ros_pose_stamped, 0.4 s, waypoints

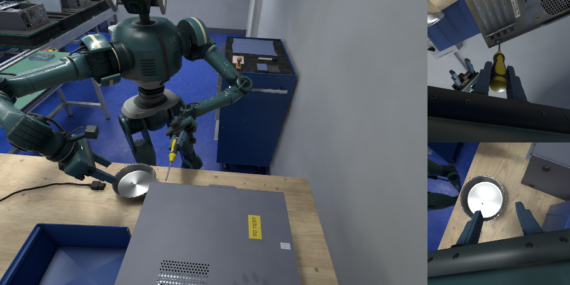R 436 -376 1083, 9 50 -86, 98 -18 0, 57. L 440 -156 1053, 68 -73 7, 56 58 59, 24. Camera 927 -429 1576, -54 50 -68, 65 76 4
right_pose: {position: {x: 0.4362, y: -0.3756, z: 1.0828}, orientation: {x: -0.741, y: -0.618, z: -0.204, w: 0.168}}
right_gripper: {position: 0.0569}
left_pose: {position: {x: 0.4401, y: -0.1565, z: 1.0529}, orientation: {x: 0.452, y: 0.511, z: -0.068, w: 0.728}}
left_gripper: {position: 0.0242}

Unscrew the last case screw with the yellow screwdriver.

right_pose: {position: {x: 0.4364, y: -0.3757, z: 1.0825}, orientation: {x: -0.744, y: -0.614, z: -0.203, w: 0.166}}
left_pose: {position: {x: 0.4395, y: -0.1578, z: 1.0540}, orientation: {x: 0.657, y: 0.251, z: 0.246, w: 0.667}}
left_gripper: {position: 0.0002}
